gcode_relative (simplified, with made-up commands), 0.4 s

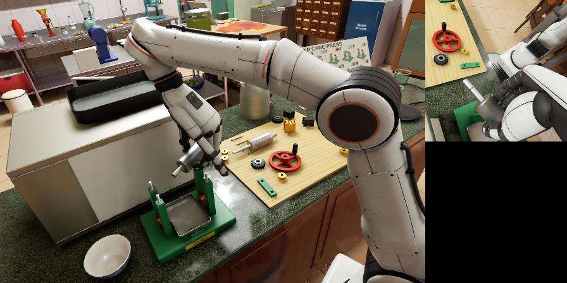R 561 47 220, 28 8 -96, -91 -30 -29, 36, tips 24 44 179, 32 104 181, 5 99 187, -21 95 176, -54 175 121. Base. Camera 124 412 626, 58 -59 -56, -75 -66 -9

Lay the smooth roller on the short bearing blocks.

G91 G1 X-3.7 Y48.1 Z-0.4 A1.2 B2.0 C-20.4 S20.6
